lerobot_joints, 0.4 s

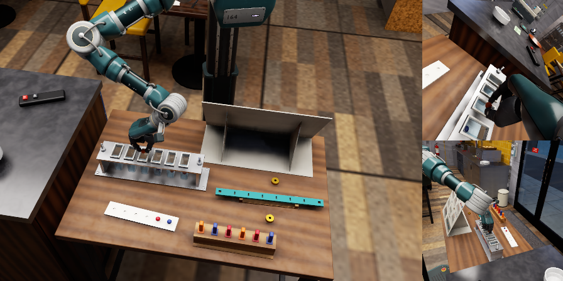R joints 40 67 -77 116 45 -105 162, 335 -350 126, 0 0 -100, -31 -95 0, 3, tips 15 34 124, 16 59 125, 7 44 67, -10 42 59, -22 40 54. Torso joints 878. Base. Camera 1160 -298 1099, -64 14 -75, 17 98 4
{"j1.pos": 39.6, "j2.pos": 66.7, "j3.pos": -76.6, "j4.pos": 116.3, "j5.pos": 45.0, "j6.pos": -105.1, "j7.pos": 162.0, "grip.pos": 3, "thumb_x.pos": 15.2, "thumb_y.pos": 33.6, "thumb_z.pos": 124.1, "index_x.pos": 15.9, "index_y.pos": 58.7, "index_z.pos": 125.5, "middle_x.pos": 6.8, "middle_y.pos": 43.8, "middle_z.pos": 66.6, "ring_x.pos": -9.8, "ring_y.pos": 42.1, "ring_z.pos": 58.9, "little_x.pos": -21.7, "little_y.pos": 40.2, "little_z.pos": 54.0, "t1.pos": 878.4, "forward.pos": 0.0, "left.pos": 0.0, "turn_left.pos": 0.0}

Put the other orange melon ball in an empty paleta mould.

{"j1.pos": 39.1, "j2.pos": 66.4, "j3.pos": -76.7, "j4.pos": 115.7, "j5.pos": 44.6, "j6.pos": -104.4, "j7.pos": 162.0, "grip.pos": 1, "thumb_x.pos": 16.1, "thumb_y.pos": 37.6, "thumb_z.pos": 123.0, "index_x.pos": 16.7, "index_y.pos": 54.6, "index_z.pos": 124.5, "middle_x.pos": 6.8, "middle_y.pos": 43.8, "middle_z.pos": 67.6, "ring_x.pos": -9.8, "ring_y.pos": 41.1, "ring_z.pos": 60.0, "little_x.pos": -21.4, "little_y.pos": 40.2, "little_z.pos": 54.0, "t1.pos": 878.4, "forward.pos": 0.0, "left.pos": 0.3, "turn_left.pos": 0.0}
